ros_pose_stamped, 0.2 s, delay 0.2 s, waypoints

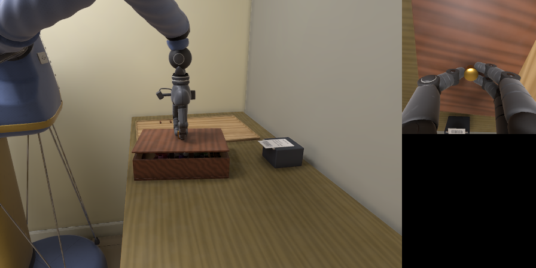R 618 -316 126, 0 -1 -100, 14 99 -1, 17, tips 0 -19 176, 15 21 178, -15 19 178. Base. Camera 386 -1275 475, 29 90 -34, 95 -30 1
pose: {position: {x: 0.6175, y: -0.3162, z: 0.1256}, orientation: {x: 0.070, y: 0.998, z: -0.003, w: 0.000}}
gripper: {position: 0.0166}
thumb: {thumb_x: 0.0000, thumb_y: -0.0189, thumb_z: 0.1761}
index: {index_x: 0.0152, index_y: 0.0208, index_z: 0.1781}
middle: {middle_x: -0.0152, middle_y: 0.0195, middle_z: 0.1779}
base: {forward: 0.0000, left: 0.0000, turn_left: 0.000}

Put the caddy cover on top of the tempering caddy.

pose: {position: {x: 0.6171, y: -0.3150, z: 0.1230}, orientation: {x: 0.066, y: 0.998, z: -0.001, w: 0.001}}
gripper: {position: 0.0023}
thumb: {thumb_x: 0.0000, thumb_y: 0.0079, thumb_z: 0.1631}
index: {index_x: 0.0152, index_y: -0.0021, index_z: 0.1691}
middle: {middle_x: -0.0152, middle_y: -0.0015, middle_z: 0.1698}
